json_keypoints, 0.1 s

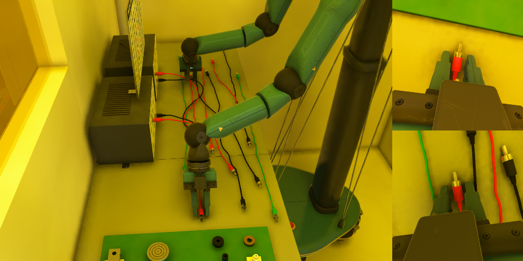R 518 -265 17, 0 -50 -87, -100 0 0, 24. L 522 514 17, 0 50 -86, 100 1 0, 24. Base. Camera 561 1235 895, -3 -78 -62, -100 6 -2
{"right": {"points": [518.0, -205.1, 121.2, 540.2, -265.3, 17.5, 496.0, -265.3, 17.4]}, "left": {"points": [522.1, 453.6, 121.2, 543.7, 514.1, 17.4, 499.4, 513.7, 17.4]}, "base": [0.0, 0.0, 0.000]}

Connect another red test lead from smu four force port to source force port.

{"right": {"points": [518.0, -205.0, 121.0, 540.2, -265.2, 17.2, 495.9, -265.2, 17.2]}, "left": {"points": [522.1, 453.7, 120.9, 543.6, 514.2, 17.1, 499.4, 513.8, 17.1]}, "base": [0.1, 0.0, 0.000]}
